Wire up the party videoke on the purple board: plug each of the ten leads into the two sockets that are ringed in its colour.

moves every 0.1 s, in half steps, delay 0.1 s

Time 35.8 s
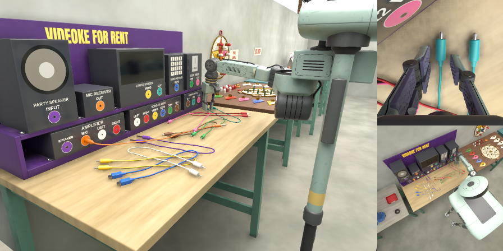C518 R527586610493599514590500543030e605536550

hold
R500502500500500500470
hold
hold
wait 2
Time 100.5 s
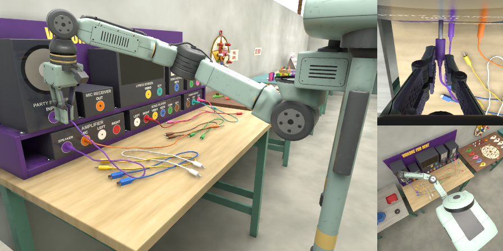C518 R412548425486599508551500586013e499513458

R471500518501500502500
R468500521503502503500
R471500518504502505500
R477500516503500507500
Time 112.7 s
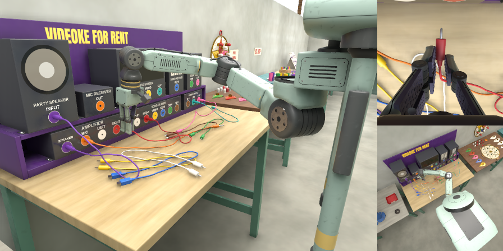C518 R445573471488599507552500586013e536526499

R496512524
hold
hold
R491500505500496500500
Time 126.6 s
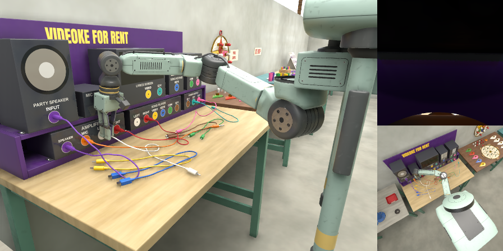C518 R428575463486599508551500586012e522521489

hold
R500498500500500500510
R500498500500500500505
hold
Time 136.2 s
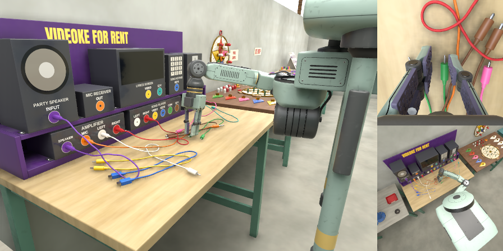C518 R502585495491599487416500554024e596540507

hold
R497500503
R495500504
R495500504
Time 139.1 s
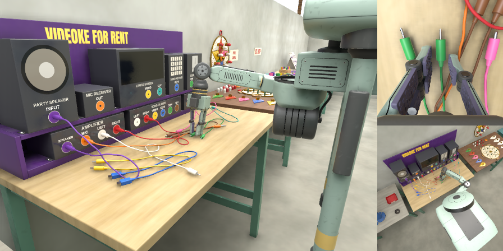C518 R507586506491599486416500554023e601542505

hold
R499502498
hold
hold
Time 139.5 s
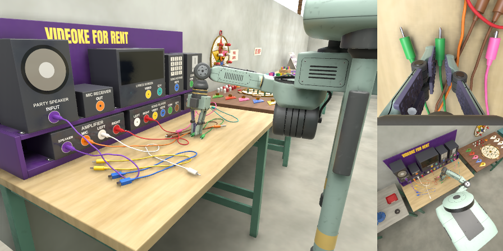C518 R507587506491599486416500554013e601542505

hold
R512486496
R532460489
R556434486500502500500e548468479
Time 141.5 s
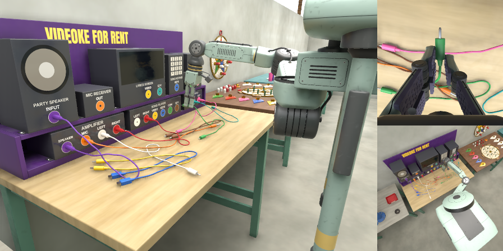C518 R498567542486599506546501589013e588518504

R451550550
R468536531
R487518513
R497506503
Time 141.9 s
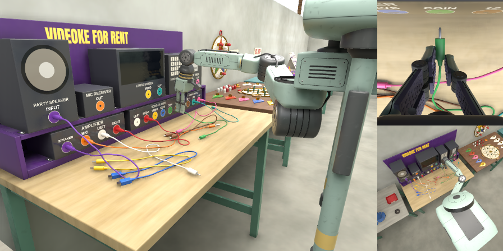C518 R491575550487599508552500585013e580522506

hold
R500502500500500500500
R494500502
R487500506
R482500507e480498501
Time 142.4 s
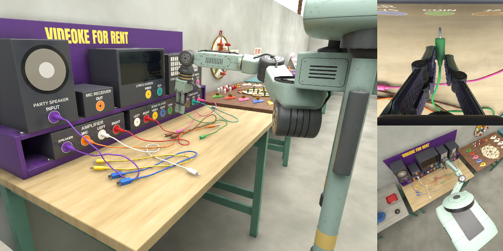C518 R490575550487599508552500585013e579522506

R483502508e480496501
R488500507
R492500506
R494500505
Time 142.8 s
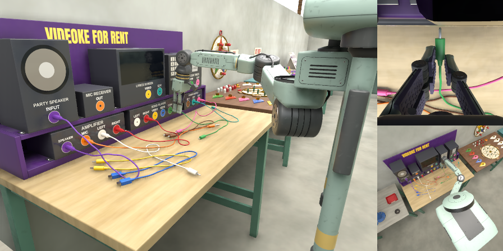C518 R487575552487599508552500585013e575522506

R494500505
hold
R496500501
hold
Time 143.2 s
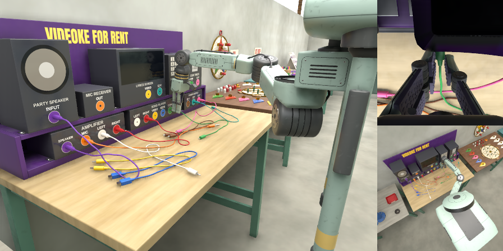C518 R486575552487599508552500585013e574522507

hold
R486500509501500502500
R476502515503500503500
R474502513
R476502512503500507500
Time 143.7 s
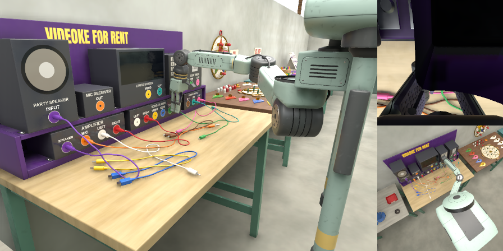C518 R484575554488599508552500585013e571523507

R482502509
hold
hold
R493500503503502503500
R502500499503502500500
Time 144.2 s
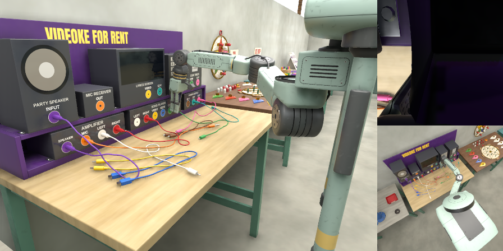C518 R484575554487599507552501585013e571524507

R503500497
R503500497500500500500
hold
hold
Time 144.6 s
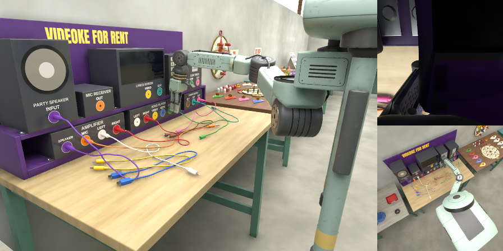C518 R484575554487599508552500585013e572523507

R502500499499500498525
hold
hold
hold
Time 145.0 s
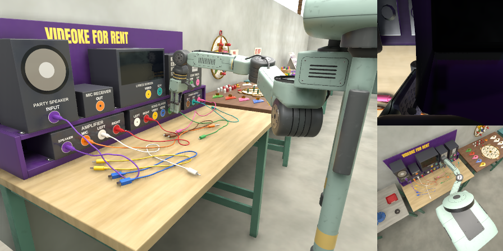C518 R484575554487599508553500585021e571524507

hold
hold
hold
hold
R509484495500502500500
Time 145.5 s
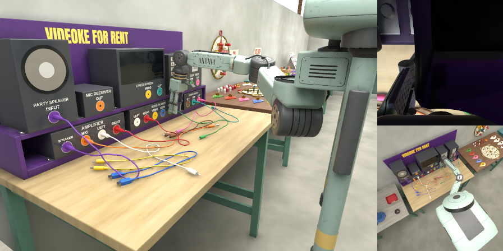C518 R484575554487599508553500585038e571524507

R523456487500510500500e525468490
R536440478501530502500e539452484
R543448473500560500500e540470488
R548466474498582501500e541486493
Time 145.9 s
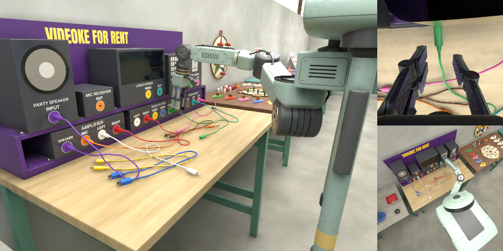C518 R490566550488599511565500576038e578517504

R550480472498592501500e539500497
R551490471499594498500e533492494
R549498471499596498500e527480489
R549502471499596498500e524480488
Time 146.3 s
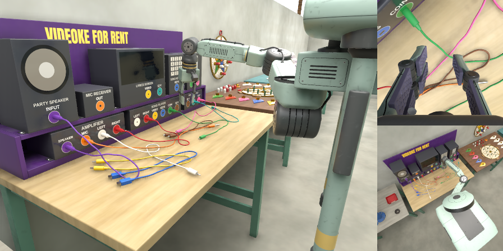C518 R500562544497599515598500518038e586514503

R549504471498594501500e525500495
R551508471498594501500
R551512471499592498500
R553516467499592498500
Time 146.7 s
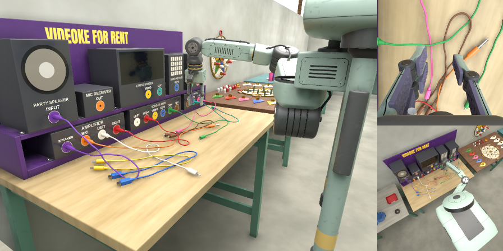C518 R511563538507599514587501451038e592513501

R553522467500590500500e533482484
R547530472500572500500
R538534477497548500500
R524530485497524500500
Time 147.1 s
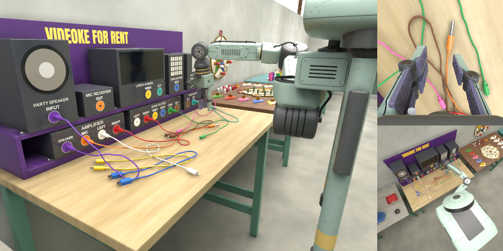C518 R522568532514599508546501411038e600511498

hold
R502504499
R500500500500500500500
R500500500
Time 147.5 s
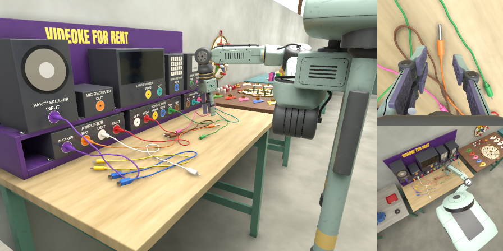C518 R524571530514599506540500408038e601512498

hold
hold
R508520504500496500486
R518540506500494500500
R525552508500494500500
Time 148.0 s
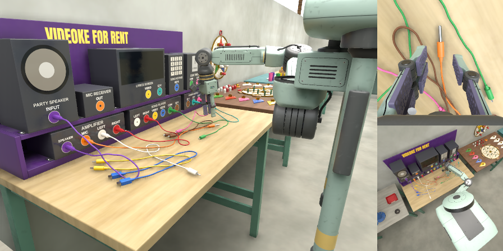C518 R525575531514599506542500409033e603514498

R523554507500494500500e523520500
R514546504
R506536501500498500500
R500522500
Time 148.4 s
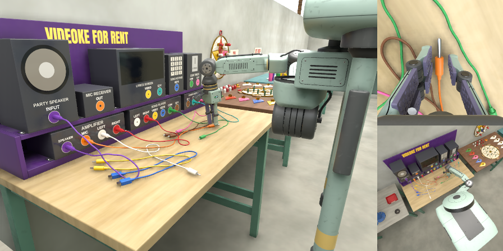C518 R529585532514599507545500410024e606518499

hold
R493500498
R487500493
R482500491
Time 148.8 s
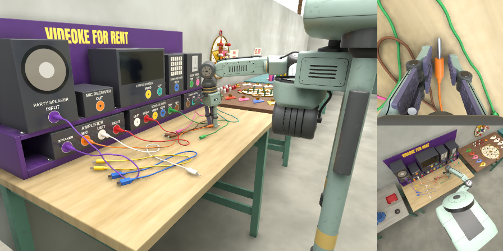C518 R528586532514599507545500410024e605519499

R484500493
R484500493
R485500491
R485502491
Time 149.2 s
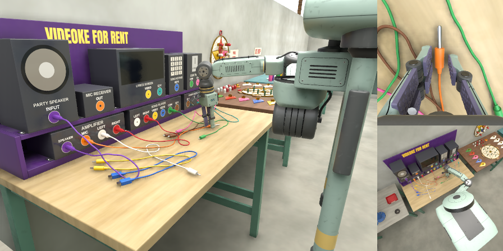C518 R524586530514599507545500410024e603519500

R485502491
R491502495
hold
hold
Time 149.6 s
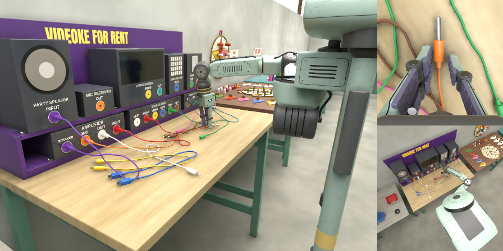C518 R522586528514599507544500410024e601519501

R500502500500500500476
hold
hold
hold
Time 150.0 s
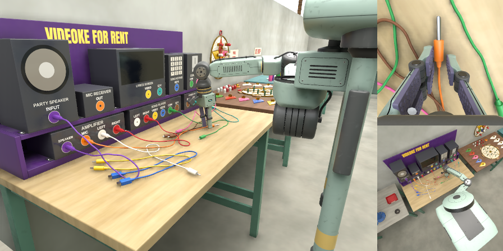C518 R522587528514599507544500410015e601519501

hold
hold
hold
hold
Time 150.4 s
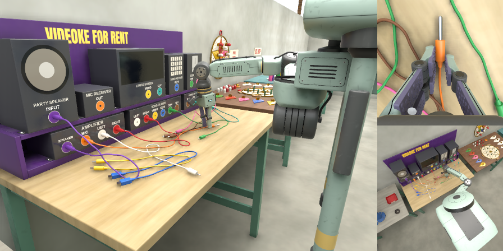C518 R522587528514599507545500410013e601519501

hold
R496480498
R490448490e491470492
R478422476500498500500e483456488
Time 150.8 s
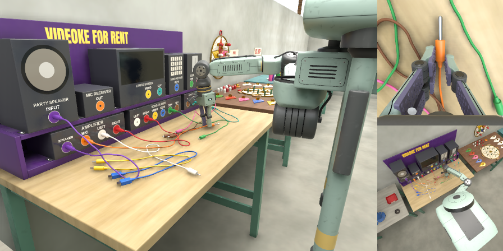C518 R521584528514599507544500410013e600519501

R469410461500496500500e476454489
R461416449500490500500e471466493
R455422438500482500500e465490505
R453434433499476498500e462496507
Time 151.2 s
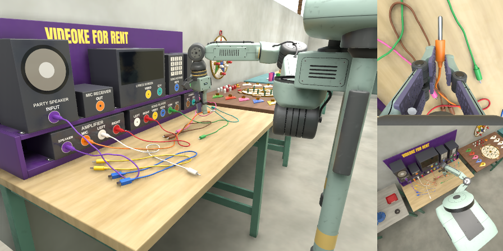C518 R514566519513599508549501413013e596510499

R450438429499472498500e457482501
R450446425500470500500e456474497
R450448419498468501500e455474495
R452454418498466501500e452478495
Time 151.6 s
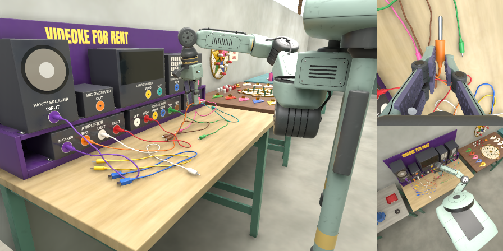C518 R502551501511599511569501428013e585505499

R452458418499466498500e448478493
R451460414499466498500e441478491
R449462412498464501500e440480489
R452464413498464501500e439482488
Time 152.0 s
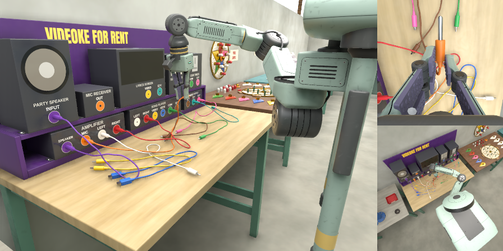C518 R492543483508599513585500448013e573500497

R451464411498464501500e436482485
R452468413498464501500e424500492
R451470411498462501500e412512494
R451472411500462500500
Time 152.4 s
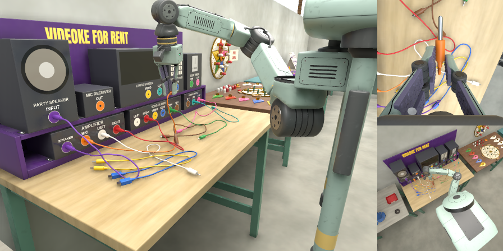C518 R483536466504599514595500470013e561499495

R451472411500462500500
R453472410500462500500
R454476411498462501500
R450476409498460501500
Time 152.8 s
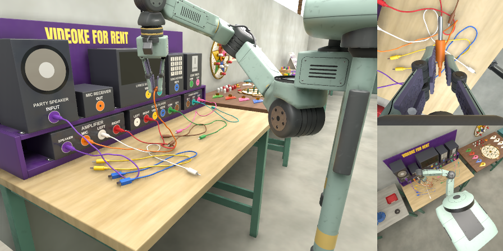C518 R473530447501599515600500497013e544498489

R448476408498460501500e430488449
R448478408498460501500e432488442
R450480409498462501500e434492440
R447482409500460500500e433496436
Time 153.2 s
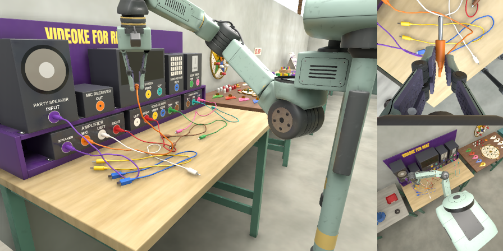C518 R460525425496599514595500530013e524495475

R445486410500460500500e435498432
R439490413498458501500e436506431
R434496422500456503500e442512431
R433514459500454503500e456522458
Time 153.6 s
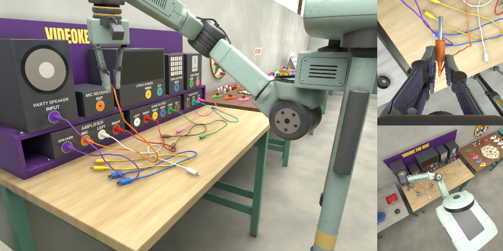C518 R448522407493599512582499558013e510496459

R439534511498454501500e476534502
R457546561498460501500e498538542
R477548589498468501500e517538566
R491544597498476501500e528536573
